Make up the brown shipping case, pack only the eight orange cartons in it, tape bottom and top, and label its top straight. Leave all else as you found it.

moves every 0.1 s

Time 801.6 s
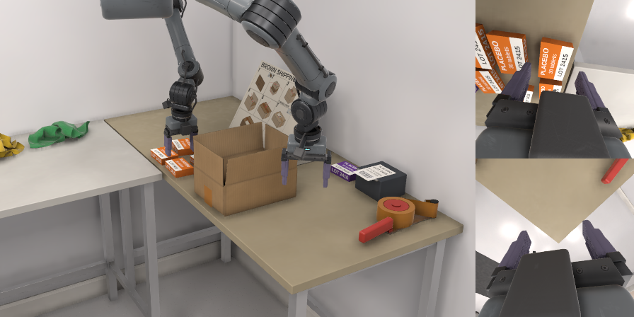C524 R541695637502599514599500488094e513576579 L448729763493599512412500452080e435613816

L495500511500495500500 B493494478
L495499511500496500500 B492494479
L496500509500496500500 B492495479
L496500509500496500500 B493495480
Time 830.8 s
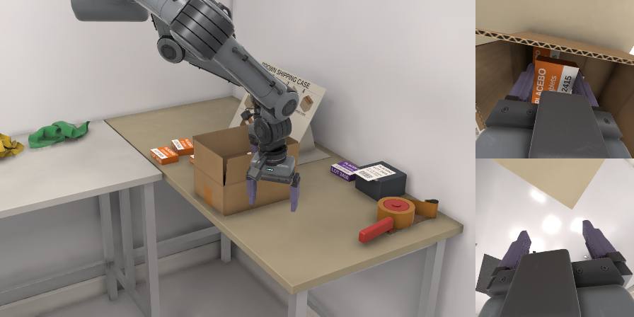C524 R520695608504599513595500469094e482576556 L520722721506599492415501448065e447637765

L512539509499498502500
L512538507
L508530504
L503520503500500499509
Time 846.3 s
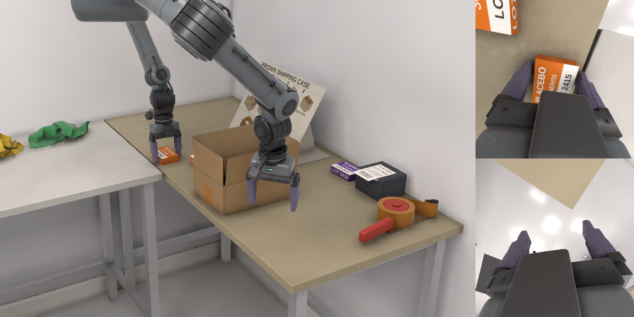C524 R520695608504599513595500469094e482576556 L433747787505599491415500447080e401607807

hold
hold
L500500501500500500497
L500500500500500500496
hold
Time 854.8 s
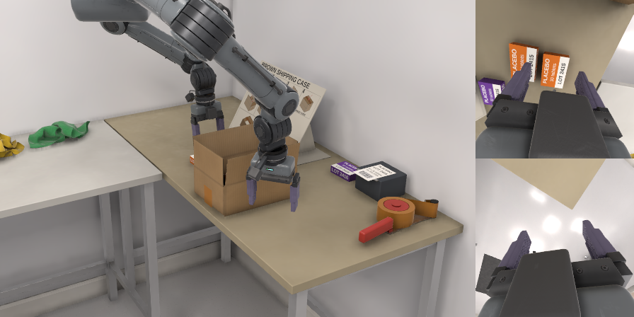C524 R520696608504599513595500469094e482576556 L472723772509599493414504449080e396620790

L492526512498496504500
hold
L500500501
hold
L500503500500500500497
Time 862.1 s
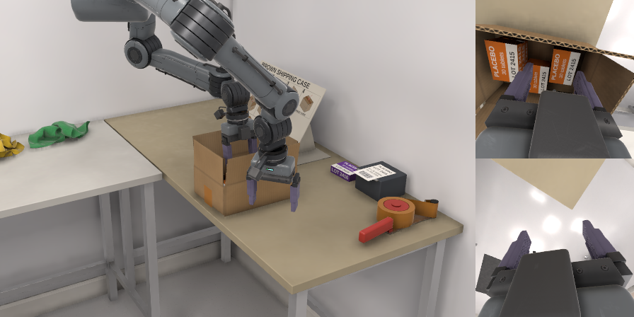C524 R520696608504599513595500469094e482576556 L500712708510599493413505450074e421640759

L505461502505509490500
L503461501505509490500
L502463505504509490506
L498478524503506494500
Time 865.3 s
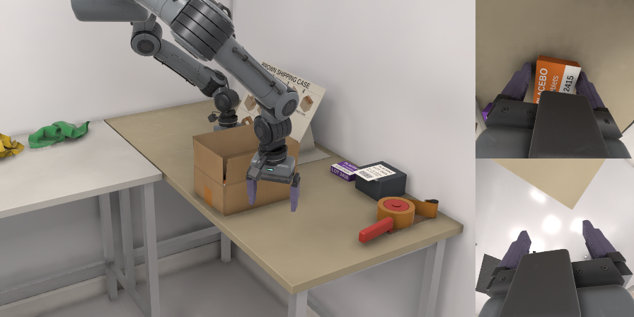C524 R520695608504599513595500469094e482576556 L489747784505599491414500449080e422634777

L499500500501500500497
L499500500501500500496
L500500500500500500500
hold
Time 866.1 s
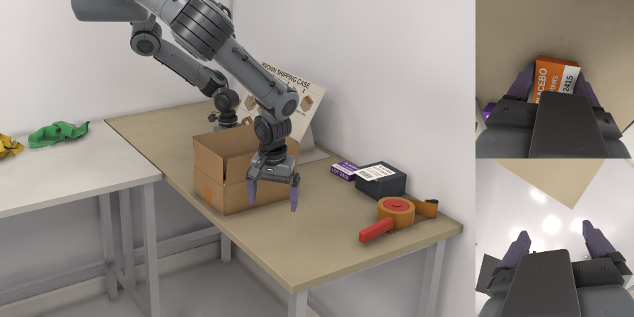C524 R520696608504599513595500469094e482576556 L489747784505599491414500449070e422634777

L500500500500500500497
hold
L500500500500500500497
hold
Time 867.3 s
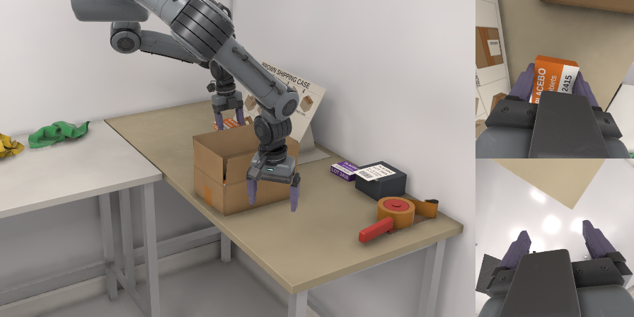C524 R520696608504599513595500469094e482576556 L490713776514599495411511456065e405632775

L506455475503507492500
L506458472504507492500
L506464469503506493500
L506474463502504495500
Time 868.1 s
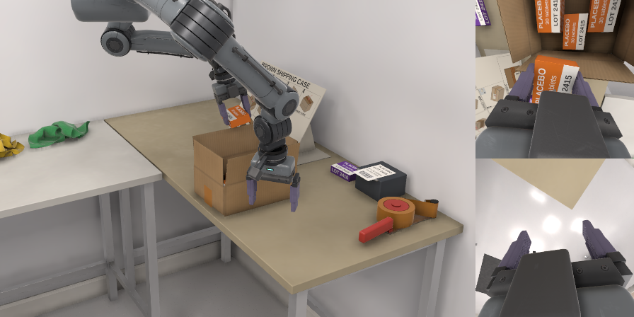C524 R520695608504599513595500469094e482576556 L496693745526597499409524466065e401633769

L507500449
L507500449
L507500449
L506500449
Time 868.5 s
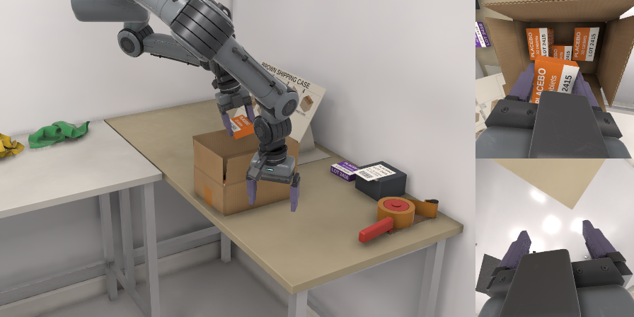C524 R520696608504599513595500469094e482576556 L500693719526597499409524466065e414635774

L506500452
L504500470
L501500490
hold
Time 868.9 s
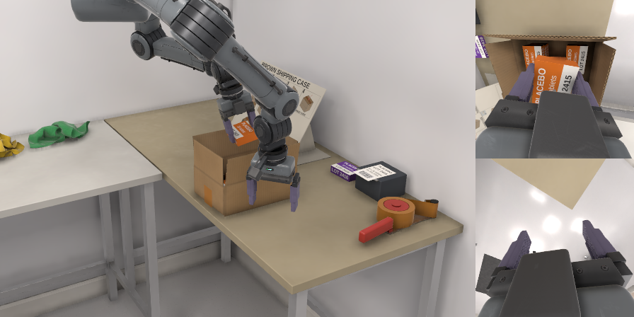C524 R520696608504599513595500469094e482576556 L501693709526597499409524466065e424637772

hold
L499519499497496505500
L498538499495491510500
L496545498494490511500
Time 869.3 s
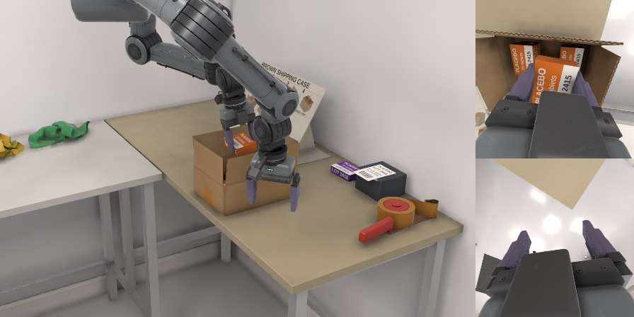C524 R520696608504599513595500469094e482576556 L501704708516599495411513457065e421638765

L496543499495490510500
L493541498496492509500
L490538494497495506500
L487534492499497503500
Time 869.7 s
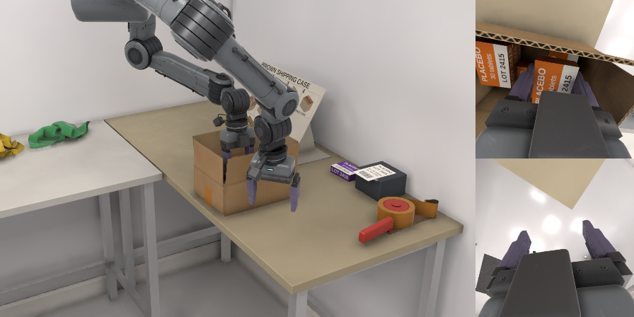C524 R520695608504599513595500469094e482576556 L497722706505599491415500447065e422640757

L486530492
L490524495
L497517499500500499509
L500508500
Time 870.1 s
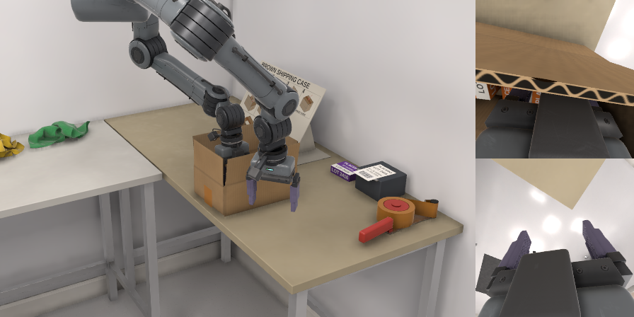C524 R520696608504599513595500469094e482576556 L494732705506599491415500447065e425640758

L500502500
hold
L500497500
L500481500
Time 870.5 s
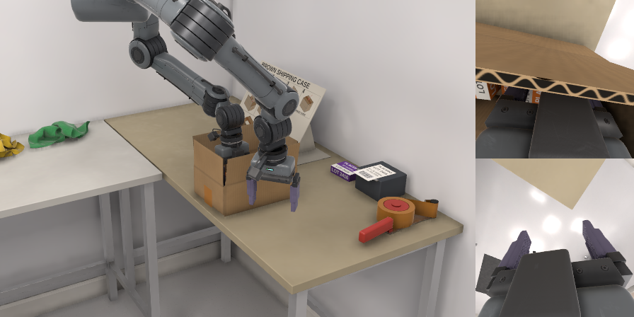C524 R520695608504599513595500469094e482576556 L494730705506599491415500447074e425640759

L502464501
L509458505
L514460508
L514464509502503498500
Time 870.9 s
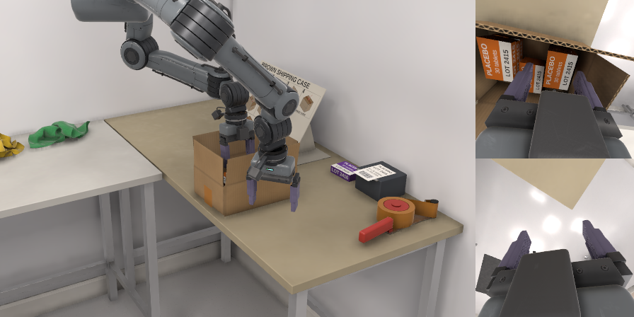C524 R520695608504599513595500469094e482576556 L498712707506599491415501447074e419640755

L511467507503505495500
L508469505504507492500
L504471502505509490500
L503471501505510489500
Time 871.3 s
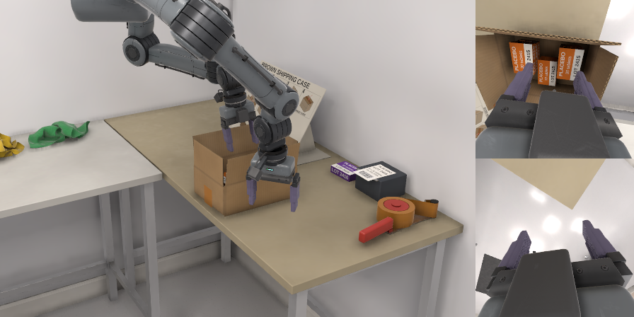C524 R520696608504599513595500469094e482576556 L501698709519598497410516459074e420639762

L500474502504510490497
L482485512503506494500
L463496522501501498496
L454500527
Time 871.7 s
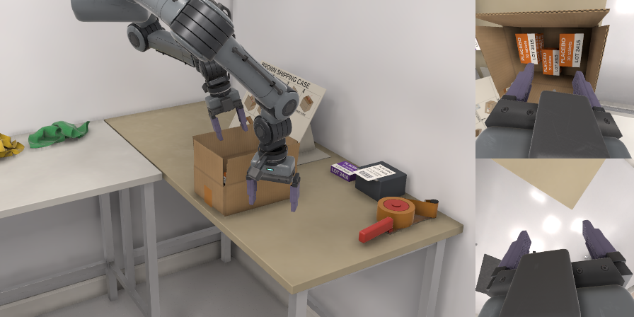C524 R520696608504599513595500469094e482576556 L490693715526596499409524465070e420632782

L455500527499500500497
L456500526
L458500525500500500497e518457550
L467496519498498499500e518462537
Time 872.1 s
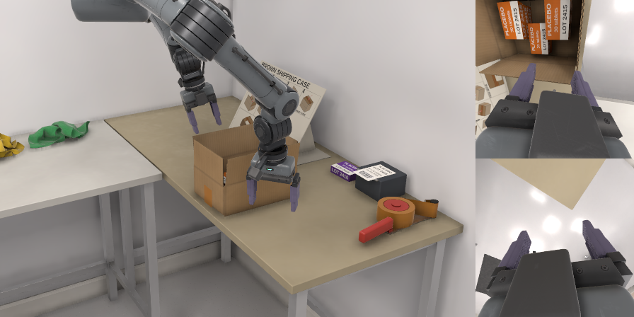C524 R520695608504599513595500469094e482576556 L471692726527596498410524465064e423615806

L476493513494494497497e516470526
L487492508490489494500e509480516
L495493503487485491497
L499492500485483490500
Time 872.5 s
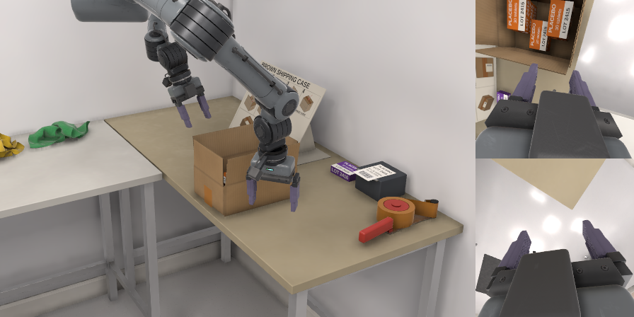C524 R520696608504599513595500469094e482576556 L466689729538592488421526445058e426605814

L501491501485483490497
L502489501485483489500
L503489500485483489497
L503489499485483490500
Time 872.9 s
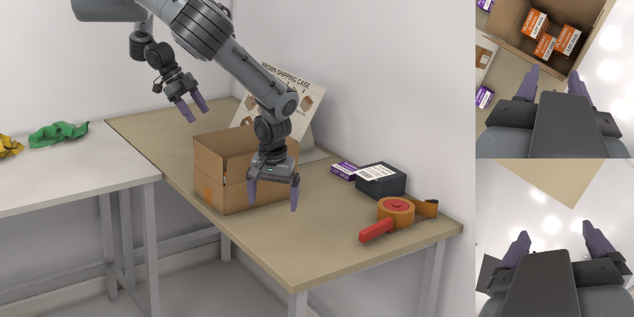C524 R520696608504599513595500469094e482576556 L467684729554582481439522424052e420604815

L503488499485483490497
L503487500485483490500
L503487500485484490497
L503488500485484489500
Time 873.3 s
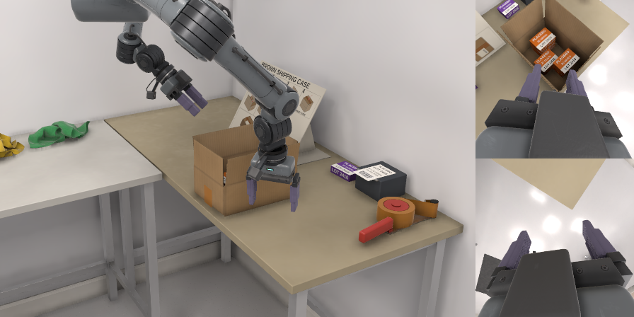C524 R520695608504599513595500469094e482576556 L468678729573565480467508406046e414605812

L502489501486484490497
L501493500492490494500
L501497500498497498497
hold
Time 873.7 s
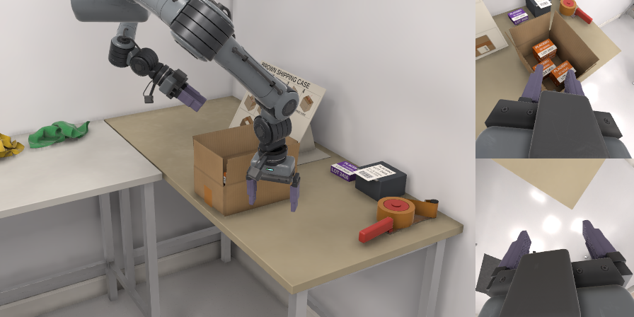C524 R520695608504599513595500469094e482576556 L469675729580557483479500402040e410608809

L500500500500500500497
hold
L500501500500500500497
hold
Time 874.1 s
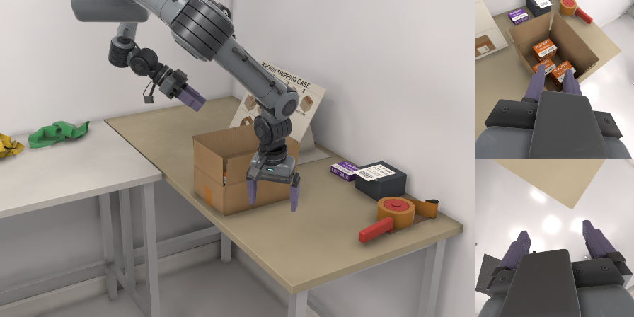C524 R520696608504599513595500469094e482576556 L469676729580557483479500402034e410609809

L500500500500500500497
hold
L500500500500500500497
hold
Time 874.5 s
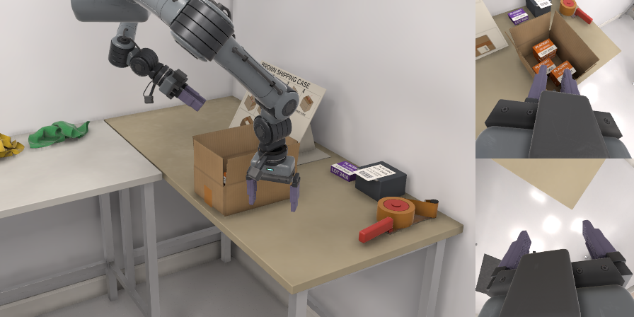C524 R520696608504599513595500469094e482576556 L469675729580557483479500402028e410609809

L500500500500500500497
hold
L500500500500500500497 B501496505
B502488517
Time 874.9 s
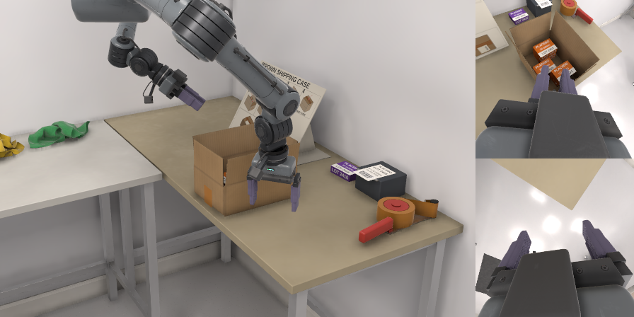C524 R520696608504599513595500470094e483576556 L469675729580557484480500402022e409609808

L500500499500500500497 B505477531
L500500499 B507467543
L501500499500500500497 B509460554
B511454563
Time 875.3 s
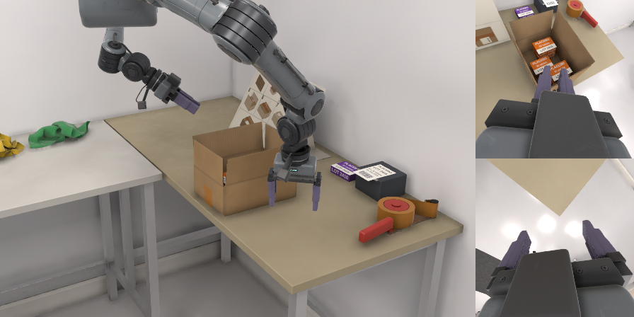C524 R535696608502599514599500485094e502576552 L465675720582557496495500400016e397608793

L501500500500500500497 B512449568
L501500499 B513447571
L500500499500500500497 B513447572
B513449570
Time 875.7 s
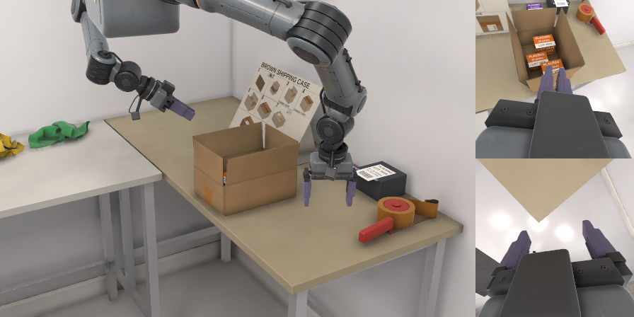C524 R556696612499599514600500507094e535576550 L463675706581557514517500401010e380608762

L500500500500500500497 B512452565
B510457557
L500500501500500500497 B508465547
B506474536
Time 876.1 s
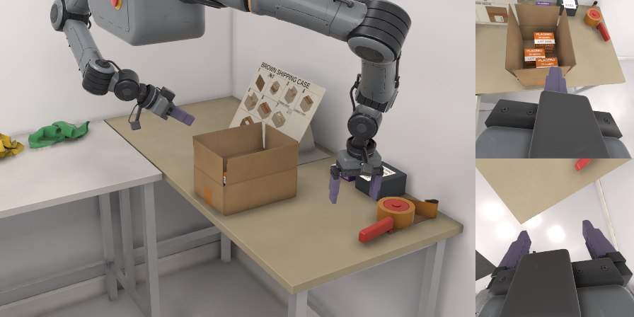C524 R571695618497599513597500523094e563576554 L464675695577557527533500406000e372608735

B504484523
B501493510
hold
hold
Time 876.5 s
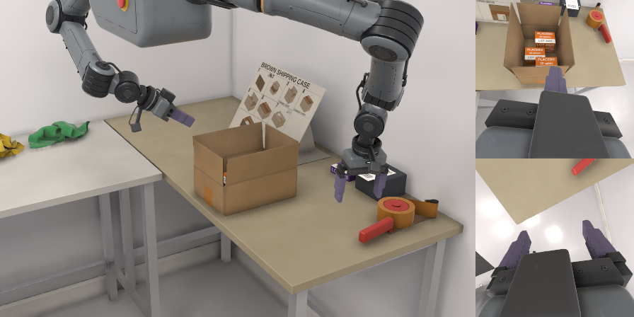C524 R573696620496599513597500526094e569576556 L464675694576557529536500407000e371608728

hold
hold
hold
R500501500 L500501500
R500506500e500507500 L500506500e500507500
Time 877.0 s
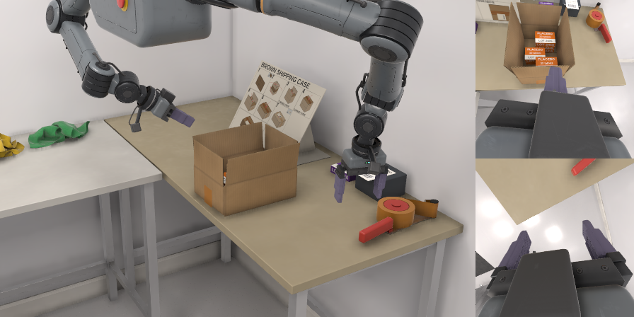C524 R573696620496599513597500526094e569576556 L464676694577557529536500407000e371608729

R500514500e500514500 L500514500e500515500
R499521500e500520500 L500521500e500520500
R500525500e500523502 L500525500e501522499
R500526500e500524502 L500525500e501522499
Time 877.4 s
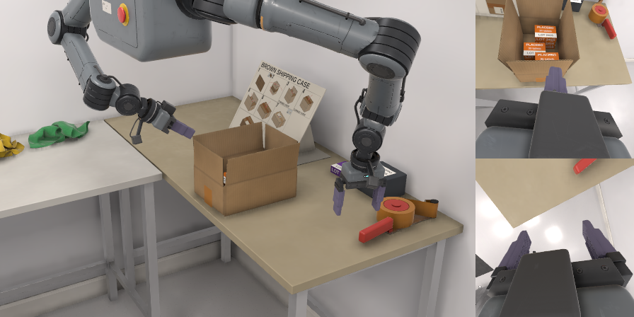C524 R573706620496599513597500526094e569584556 L464686694577557529536500407000e371616728

R500522500e500521500 L500522500e500520499
R500518500e500519499 L500519500e500519500
R501517500e500518499 L500518500e500519500
R501518500e500519500 L500518500e500519500
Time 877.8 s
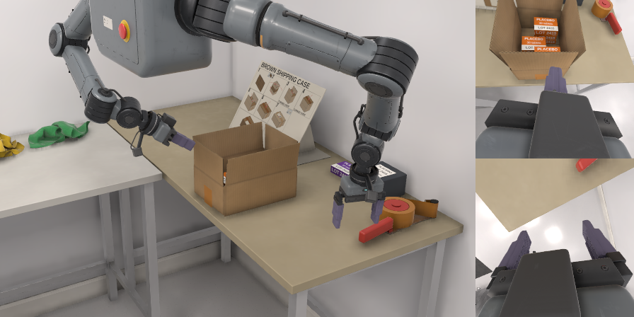C524 R573715620496599513597500526094e569594556 L464695694577557529536500407000e371625728

R500519500e500519500 L500519500e500519500
R499519500e500519500 L500518500e500519500
R500516500e500518499 L500516500e499519501
R500510500e500513497 L500510500e499515501
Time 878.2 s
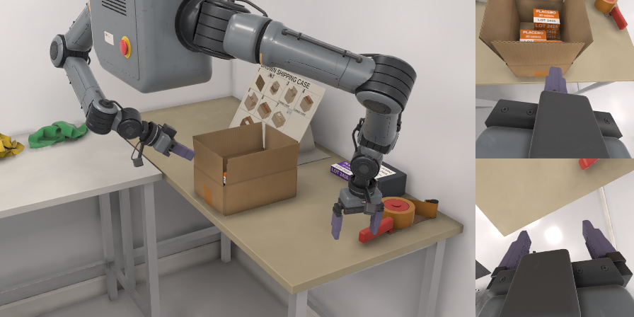C524 R573723620496599513597500526094e569602556 L464703694577557529536500407000e371634728

hold
hold
hold
L500501500
hold
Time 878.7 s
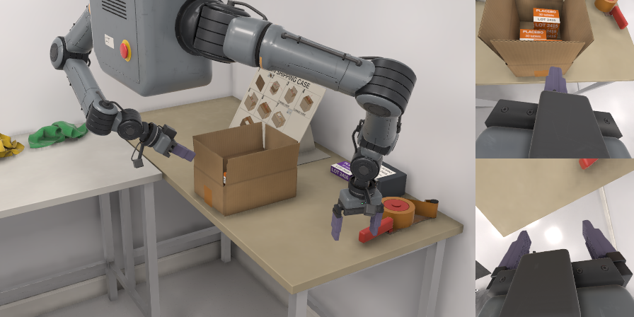C524 R573723620496599513597500526094e569603555 L464703694577557529536500407000e371635728

R500500501
R502500504
R505499510500499499500
R508498519500497498500
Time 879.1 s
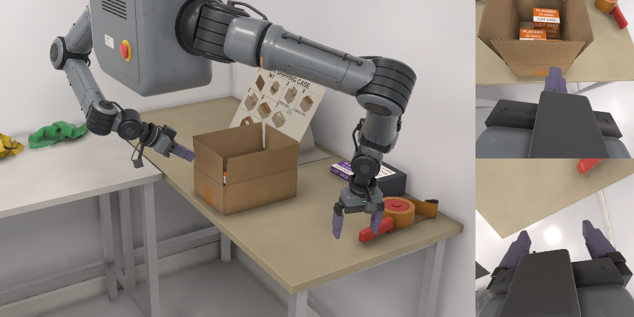C524 R574722623497599513596499527094e570604557 L464703694577557529536500407000e371635728

R510497528500496497500e504507520
R510495538501496496500e504509525
R509494545501496496500e504510531
R509491554501495495500e504510538
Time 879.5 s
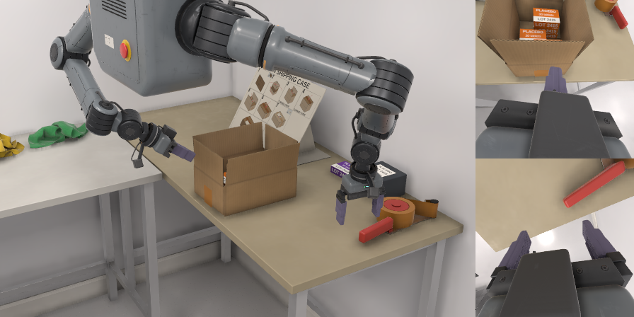C524 R578720641502599514594493534094e571607568 L464703694577557529536500407000e371635728

R505488561502495495500e502510542
R500486566502495496500e499511545
R493484569502495498500e495512548
R486482571503496498500e492512550
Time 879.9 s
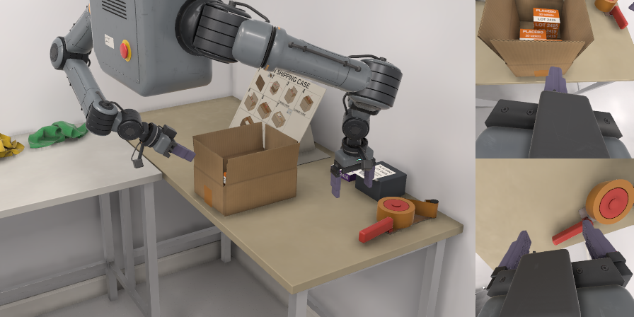C524 R577713671505598518591488541094e571612589 L464703694577557529536500407000e371636728

R479480571503496499500e488511551
R472479568503496501500e485510550
R466478564503496502500e482508548
R462478559502497503500e479506545
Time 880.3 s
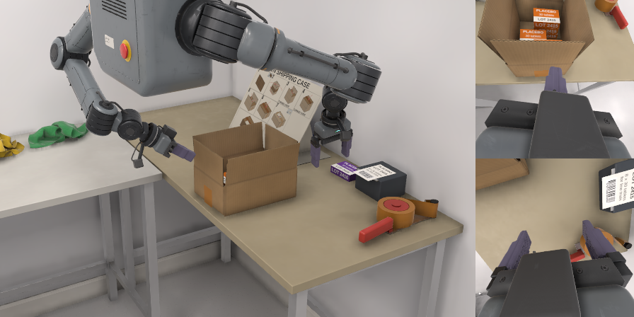C524 R563704700502597522588487545094e564616611 L464703694577557529536500407000e371636728

R458478553502497504500e476507544
R456480546502497505500e476506538
R456482538501497505500e476503534
R458483531500497505500e477502530
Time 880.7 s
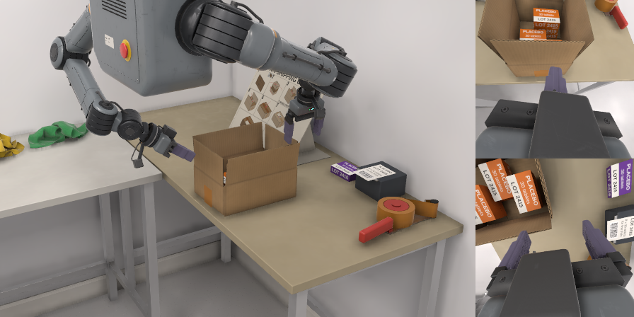C524 R543695720494597524587493549094e553618629 L464703694577557529536500407000e371635728

R462485525500497505500e479501525
R468487519500497505500e482501520
R474490515500498504500e485500515
R481493510500499502500e490500510
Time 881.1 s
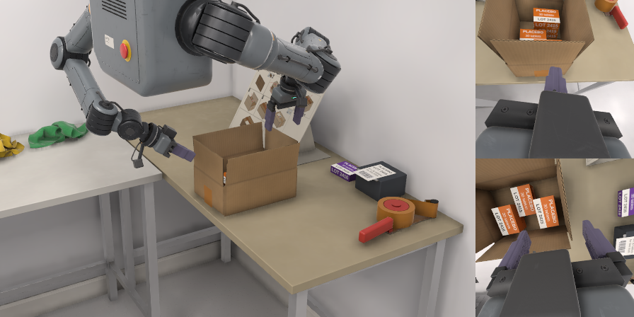C524 R529689727486596523585499552094e544619638 L464703694577557529536500407000e371636728

R489496505500499501500
R496499501
hold
R500500500
hold
L500501500
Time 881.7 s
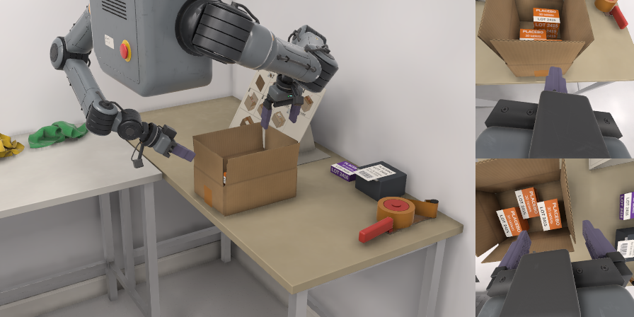C524 R528689728486596523585500553094e543619640 L464703694577557529536500407000e371636728

R504506502500502500500 L503506501500502500500
R507514505500504500500 L508510503500504500500
R505520504500504500500 L518507510500504500500
R501524500 L526501514
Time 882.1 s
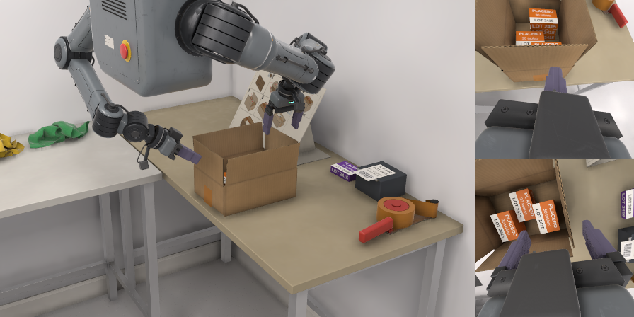C524 R529696730487596524587500549094e541620640 L470706697578557526531500405000e373636731

R499525499 L519499510
R497523499 L507499503
R494516497 L503499502
R492505495 L507497504
